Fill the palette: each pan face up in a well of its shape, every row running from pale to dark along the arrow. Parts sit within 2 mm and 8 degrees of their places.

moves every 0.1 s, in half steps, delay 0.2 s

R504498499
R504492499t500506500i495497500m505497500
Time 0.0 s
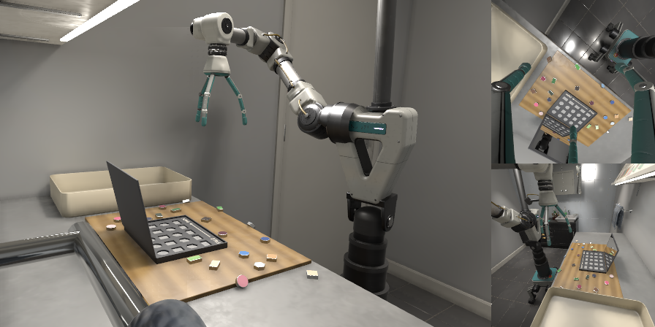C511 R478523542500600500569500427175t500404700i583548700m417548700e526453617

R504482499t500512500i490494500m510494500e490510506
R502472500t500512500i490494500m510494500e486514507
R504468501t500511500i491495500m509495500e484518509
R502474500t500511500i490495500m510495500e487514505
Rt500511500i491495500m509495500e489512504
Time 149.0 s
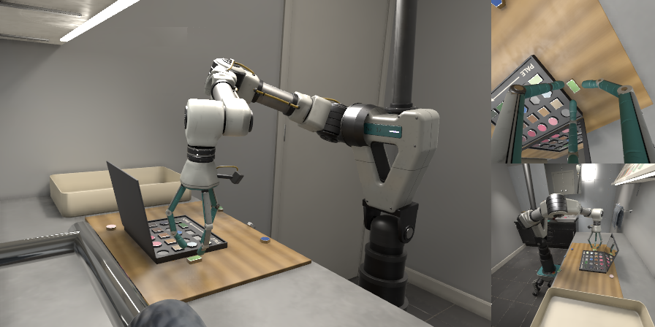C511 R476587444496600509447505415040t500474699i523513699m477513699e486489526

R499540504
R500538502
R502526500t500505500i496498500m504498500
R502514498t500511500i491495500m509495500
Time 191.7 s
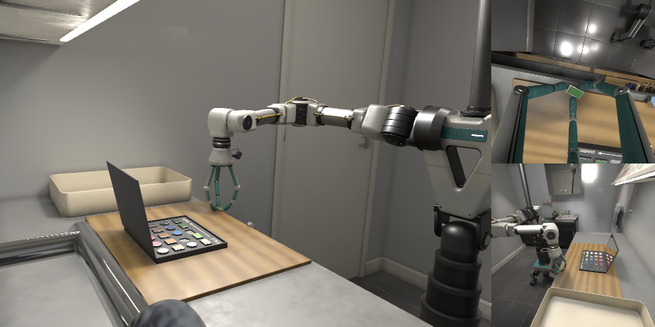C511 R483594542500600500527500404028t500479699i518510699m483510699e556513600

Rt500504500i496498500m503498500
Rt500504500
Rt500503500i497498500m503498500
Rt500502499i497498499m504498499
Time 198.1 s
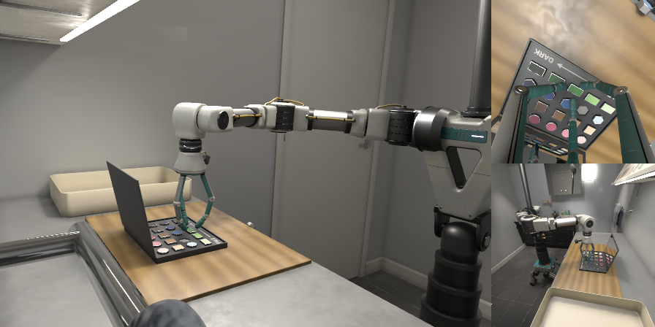C511 R466590485500600500558499419029t500480699i518510700m481510700e532520551

Re500568480
Re501566476
Re504566472
Re505564468
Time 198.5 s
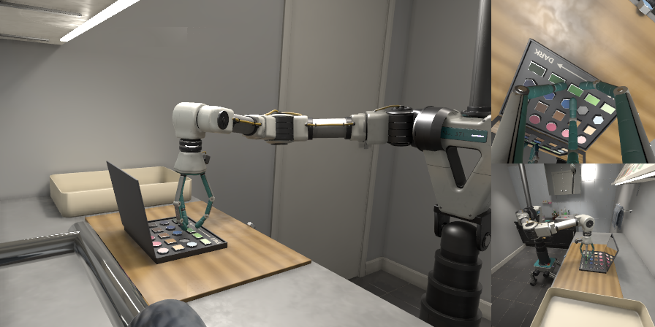C511 R466590485500600499558499419029t500480699i518510700m481510700e532528550

Re506564464
R509494504500502502500t500498500i501501500m500501500e508554481
R521484509496506507500e510536519
R540478521491512514500t500499500
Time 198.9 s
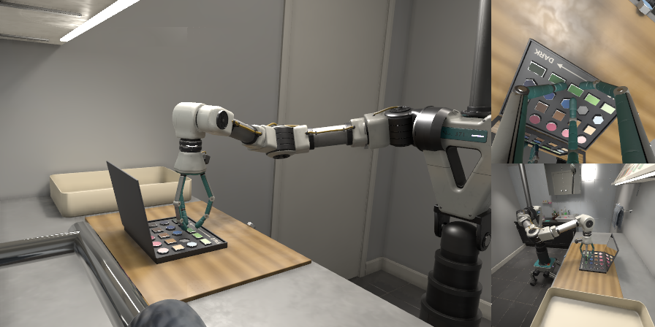C511 R466590485500600499558499419029t500480699i518510700m481510700e533541546

R564480533485518521500
R585490541480522526500
R594494546475524527500
R596496546473526529500
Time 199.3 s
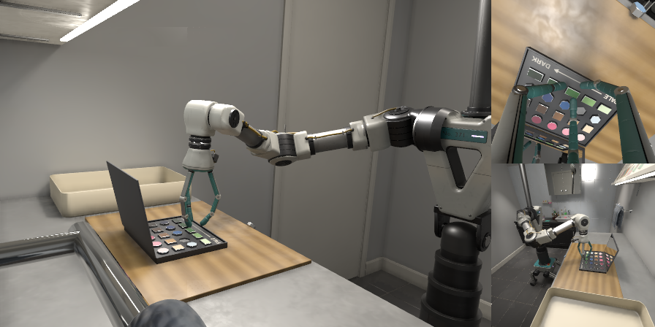C511 R472588489492599494552499415031t500478699i519511700m482511700e538546561

R591494541471526528500
R586494538472524526500
R580494534470524526500
R579494534468524526500
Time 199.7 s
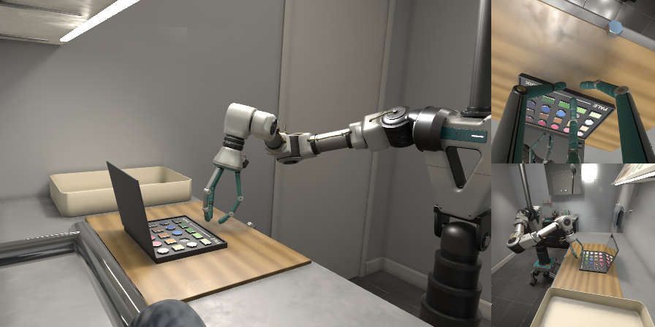C511 R485587496473595482540494408031t500478699i519511700m481511700e550545587

R579496532466522525500
R576496527469518522500
R566498519476512515500
R554502514481506510500
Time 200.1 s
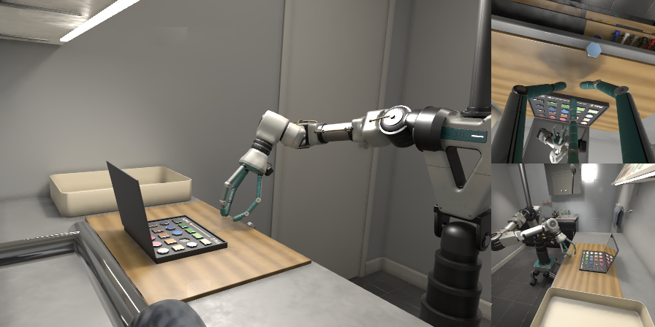C511 R495586502455585471528483406031t500478699i519511700m481511700e565525608

R544504514484504507500
R534500522486508507500e539396511
R529498525488510510500e527368488
R541504519488506508500e518350467
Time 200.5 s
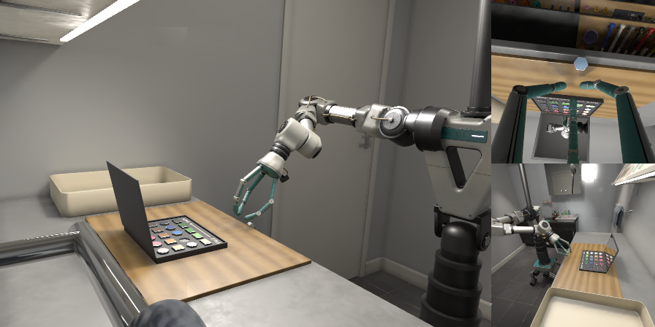C511 R503586504448578465525474407031t500478699i519511700m481511700e572505613

R558512517486504507500e516364463
R569520520482504506500e517402471
R559524519484504507500e513452489
R542524513489502504500e506490499
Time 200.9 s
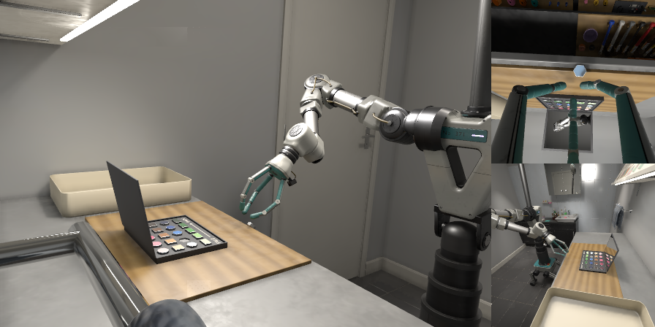C511 R507586507443573463522470407031t500478699i519511700m481511700e574488609

R521518505493500503500e501506504
Re501508504
hold
hold
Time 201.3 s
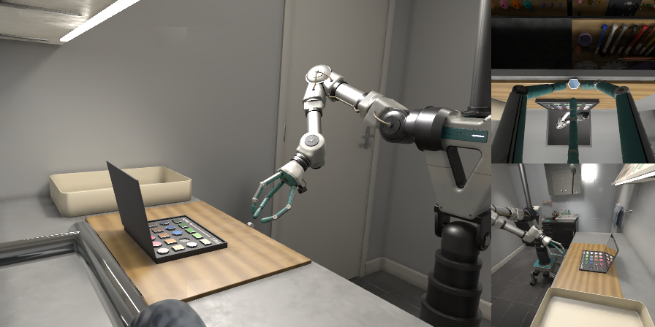C511 R514590510440569459521464409031t500478699i519511700m481511700e575483607

hold
hold
hold
R489508487504502493500
R478520479509502488500
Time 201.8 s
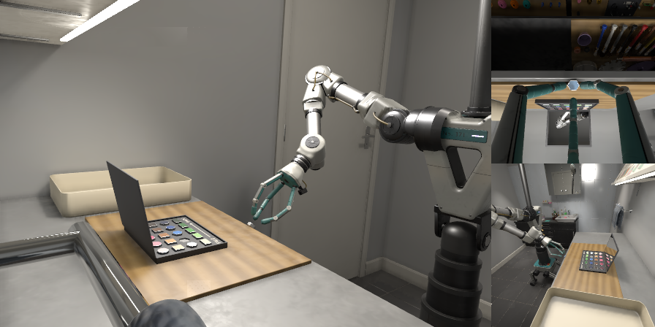C511 R514591510440568458521463409031t500478699i519511700m481511700e575483607

R475524476
R480520481
R492510490
hold
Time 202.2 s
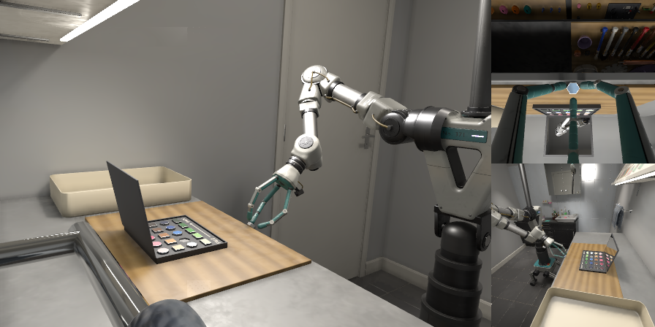C511 R511594507444573462518466408031t500478699i519511700m481511700e569484603

R500500498
Rt500502500i497498500m503498500
Rt500504500i495497500m505497500
Rt500504500i495497500m505497500
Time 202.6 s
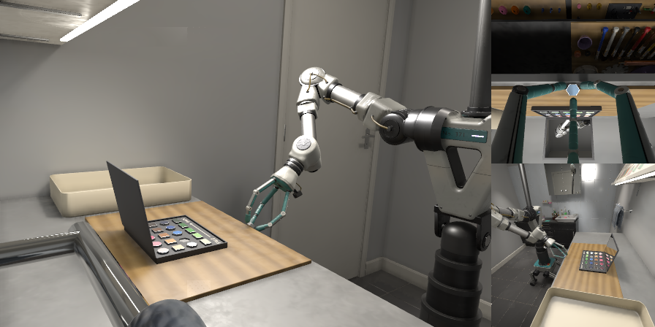C511 R510595507444573462518466408030t500479699i518511700m482511700e568485603

Rt500504500i495497500m505497500
Rt500499500i499499499m505497500
Rt500502500i496498499m503498499
Rt500506498i491495497m507495497
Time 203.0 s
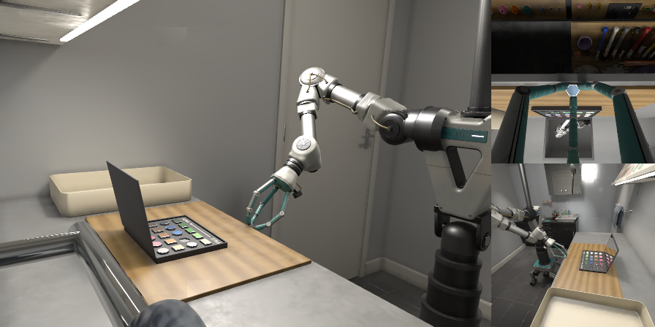C511 R510595507444573462518466408022t500481700i515509700m487508700e568485603

Ri492496497m505497497
hold
Rm506497498
Ri494495498
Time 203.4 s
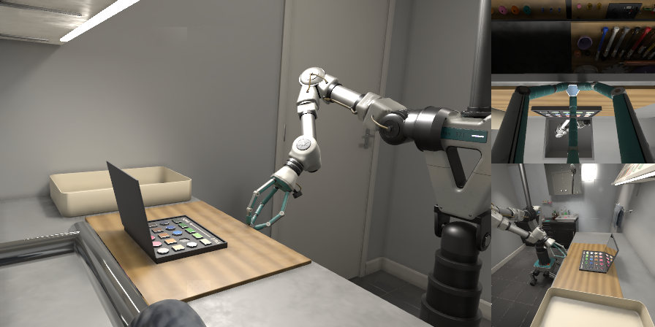C511 R510595507444573462518466408020t500482699i514509700m487508699e568485603

Rt500504499
hold
hold
R501484496501502494500
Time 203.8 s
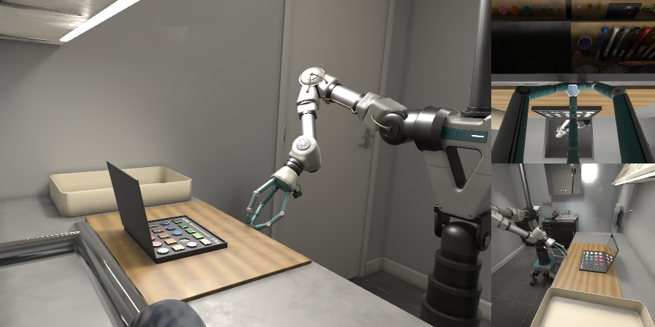C511 R510595507444573462518466408020t500482699i514508700m487508700e568485603

R495470493503506488500
R478458481505510479500
R458458466507514471500
R439462450508518465500
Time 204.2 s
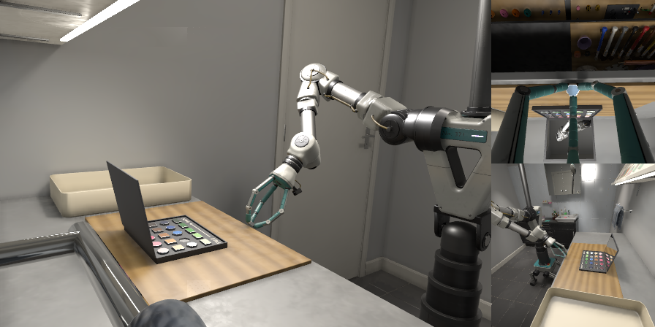C511 R509592506447577464514466407020t500482699i515508700m487508700e568478599

R432470438508518463500
R440478438507516469500
R451482444505514477500e479430336
R461488456504512482500e482466387
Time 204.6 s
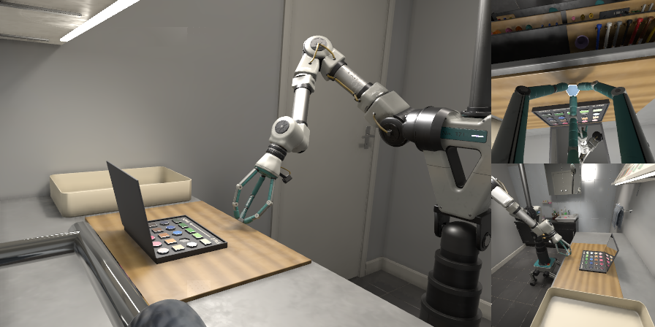C511 R500588499460587473498470405020t500482699i515508700m487508700e563456570

R463490465503512484500e478494432
R462494469505512485500e474512453
R460496467506514481500e462528467
R462498461509514479500e452546483
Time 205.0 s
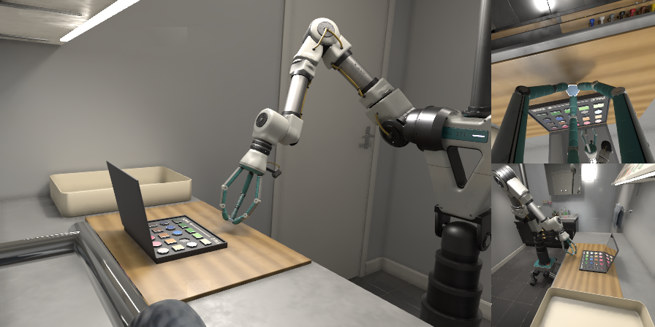C511 R493587493467592478489473404020t500482699i515508700m487508700e561452554

R457496454510516475500t500506498i492495497m507496497e438570494
R445496445513518470500t500505499i493496498m506496498e423594487
R430492435513522468500e411614466
R418490426516524467500e410626437
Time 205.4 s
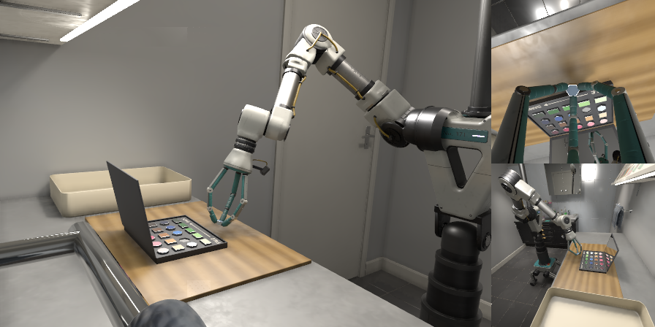C511 R485587487476596485478480404020t500482699i515508700m488508699e552461551

R415488424515524469500e416632410
R418490428515522470500e430632392
R430498437511518476500e444628391
R451510454507512485500
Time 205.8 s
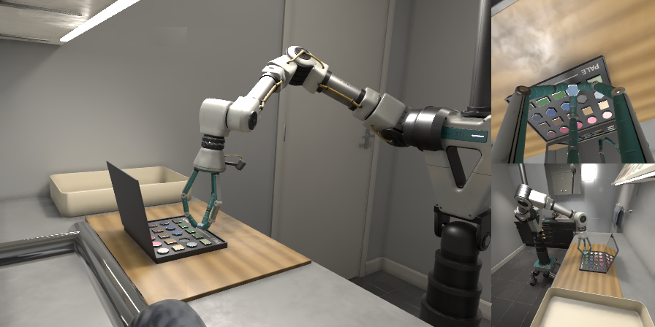C511 R471586475493600496464494407020t500482699i514508700m487508700e539481539

R469518473504508493500
R485512486e482564478
hold
hold
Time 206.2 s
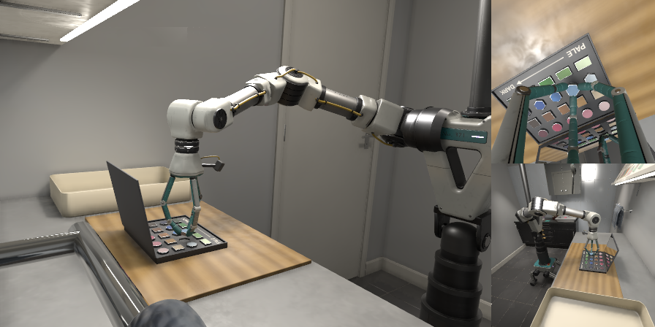C511 R465588469500600500459500409020t500482699i514508700m487508699e534494528

hold
hold
hold
R503506503
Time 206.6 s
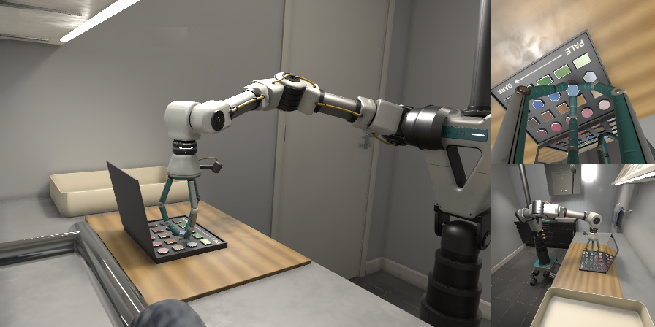C511 R464589469500600500458500409020t500482699i514508700m487508699e533496529

R503514505
R503518505
R503514503t500504499i495496499m504497499
Rt500501500i498499500m501499500
Rt500499500i501500500m499500500
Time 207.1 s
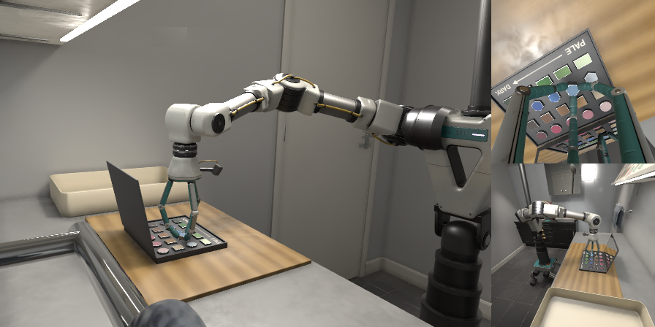C511 R464591470500600500458500409020t500482699i514508700m487508700e533497529

Rt500499500i501501500m499501500
Rt500498500i502501500m499501500
Rt500498500i503502500m498502500
Rt500496500i504502500m497502500
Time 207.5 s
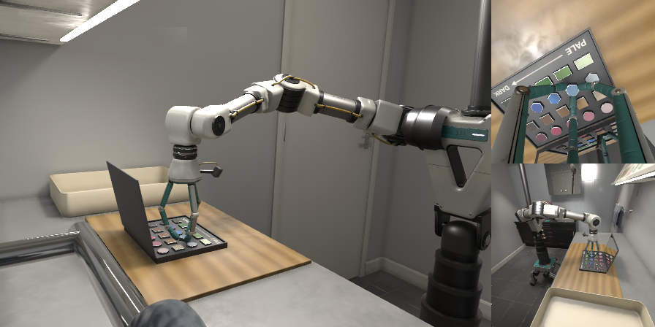C511 R464592470500600500458500409023t500480700i515509700m486508700e533498529

Ri505503500m496503500
Rt500497500
Rt500498500m497502500
Ri502501501
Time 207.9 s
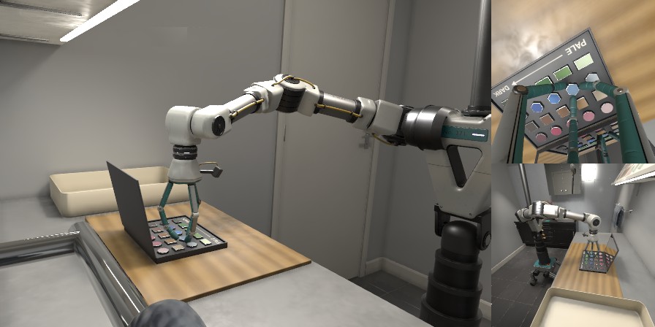C511 R464592470500600500458500409030t500477699i519511699m483510699e533498529

R502496500
R502494500t500501500i501500500m497502500
R502488500t500504499i496497499m503498499
R504484501t500507498i491494497m508495498
R504484499t500506498
Rt500498501i504502501m496503501
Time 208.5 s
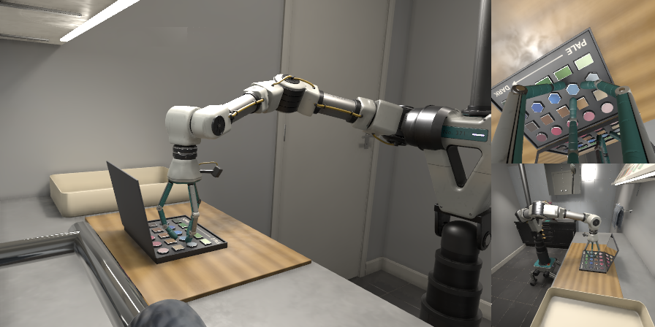C511 R464591470500600500458500409028t500478699i518510699m483510698e533497530

hold
Ri506504502m493504502
hold
hold
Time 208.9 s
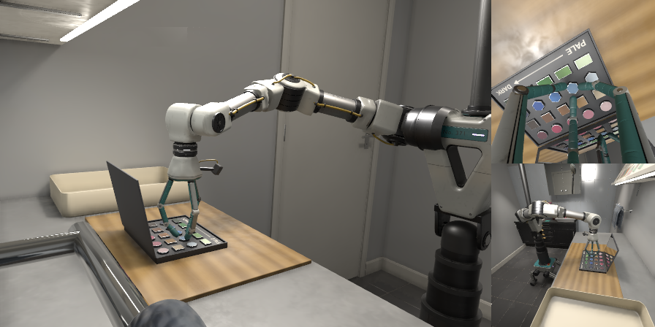C511 R464590470500600500458500409029t500478699i518510699m482511699e533497530

R503476503
R505454507t500497500i503502500m497502500
R507424516t500491500i508505500m492504500
R509402525t500487500i512507500m488507500
R510390529500500498500t500484500i514508500m486508500
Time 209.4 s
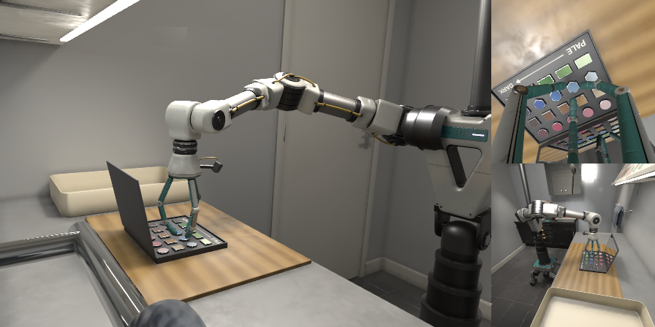C511 R464586470500600500458500409035t500476699i521512699m479512699e534494531

R510386529t500488500i511506500m489507500
R508396526t500493500
R508412520
R507442514
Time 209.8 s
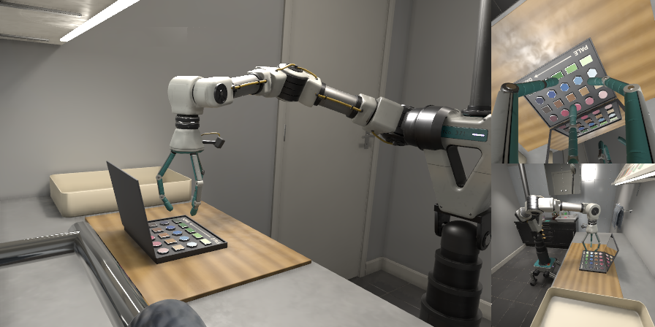C511 R465572474500600500458500409068t500459699i535520700m465520700e535488535

R506468510
hold
hold
hold
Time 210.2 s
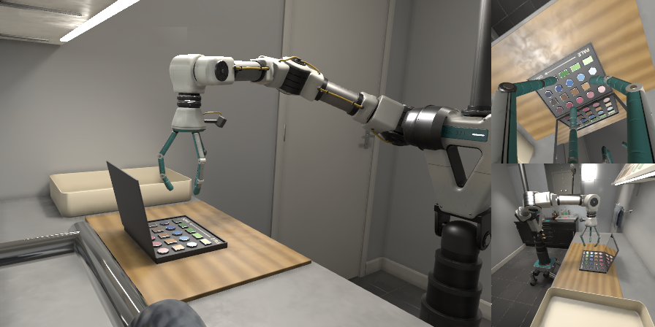C511 R466560477501600500458500409073t500457699i537521700m463522700e537484537

hold
hold
hold
hold
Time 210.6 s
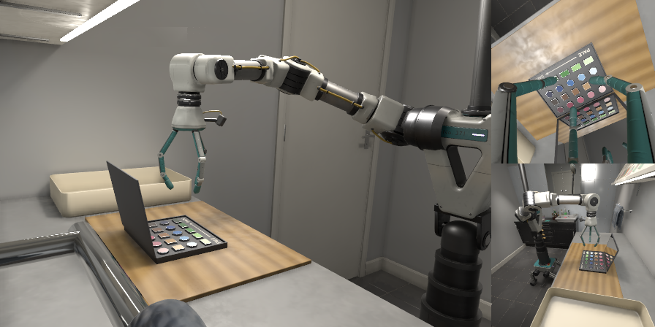C511 R466560478501600500458500409073t500457699i537521700m463522700e537483537

hold
hold
hold
hold
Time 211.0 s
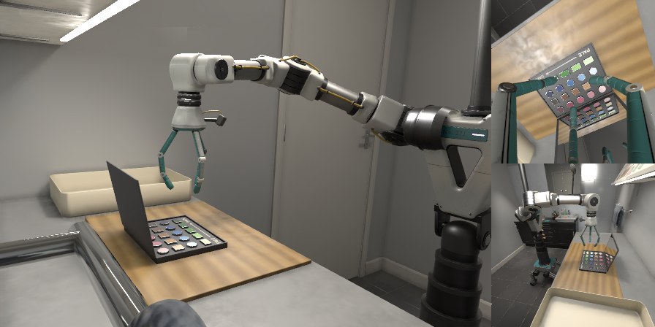C511 R466560478501600500458500409073t500457699i537521700m463522700e537484537

done
